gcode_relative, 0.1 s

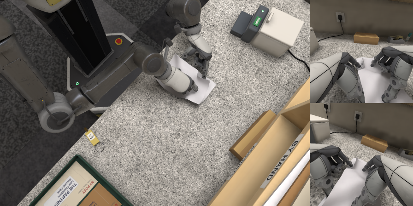R 505 70 18, -2 32 -95, 100 3 -1, 66, tips 9 -6 133, 15 104 136, 7 47 80, -11 43 71. L 498 120 15, 13 -60 -79, -97 -25 4, 67, tips 9 6 134, 17 -107 136, 7 -47 78, -11 -43 70. Camera 623 -233 953, -15 17 -97, 75 66 -1

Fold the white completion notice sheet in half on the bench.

T1 G91 G1 X-0.2 Y1.8 Z0.2 A0.2 B0.0 C0.0 S67.5
T1 M100 (index) 0.6 -1.5 0.9
T2 G91 G1 X0.0 Y0.0 Z0.0 A0.0 B0.0 C0.0 S66.3
